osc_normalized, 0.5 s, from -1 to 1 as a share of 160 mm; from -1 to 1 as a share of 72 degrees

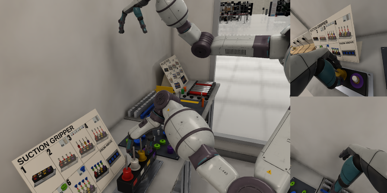R 837 -54 582, 0 0 -100, 100 0 0, 119, tips 21 -14 152, 30 130 154, 6 130 155. L 626 330 109, -1 -2 -100, -75 -66 2, 28, tips 21 -33 153, 33 -83 154, 9 -80 154. Base. Camera 262 1032 670, 40 -84 -36, -91 -42 -4

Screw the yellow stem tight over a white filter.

[0.000, 0.000, 0.000, 0.000, 0.000, 0.000, -1.00, 0.000, 0.000, 0.000, 0.000, 0.000, 0.000, 0.000, 0.000, 0.000, -0.003, 0.000, 0.002, 0.001, 0.000, 0.019, 0.87, 0.007, -0.095, -0.021, -0.003, 0.041, -0.009, -0.007, 0.035, -0.013, 0.000, 0.000, 0.000]
